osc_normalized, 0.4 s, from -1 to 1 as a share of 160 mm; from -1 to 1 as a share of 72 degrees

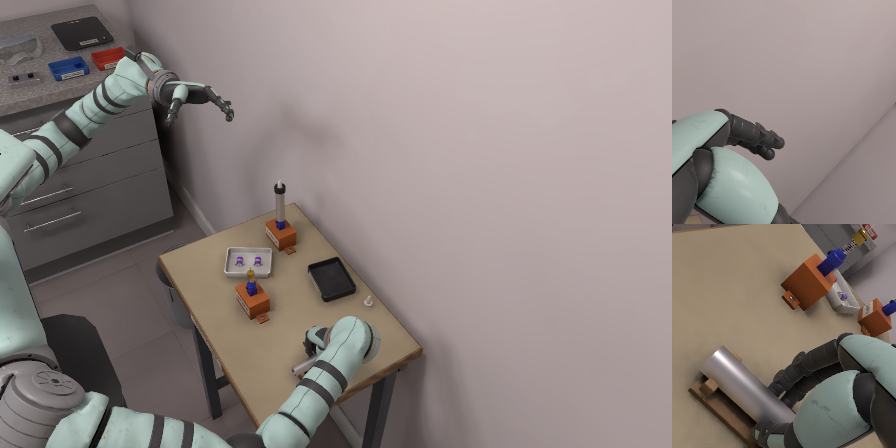R 560 -201 842, 0 0 -100, -1 100 0, 16, tips 13 25 104, 20 54 105, 6 54 105. L 470 74 1316, -31 -95 -5, -95 31 -3, 81, tips 13 10 103, 18 -89 104, 3 -89 105. Base. Camera 173 -765 1905, 42 58 -70, 84 -55 5

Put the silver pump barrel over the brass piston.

[-0.028, 0.088, 0.290, 0.013, -0.115, 0.005, 0.96, 0.000, 0.000, 0.000, 0.000, 0.000, 0.000, 0.000, 0.000, 0.000, 0.000, 0.000, 0.000, 0.000, 0.000, 0.000, -1.00, 0.000, 0.000, 0.000, 0.000, 0.000, 0.000, 0.000, 0.000, 0.000, 0.000, 0.000, 0.000]
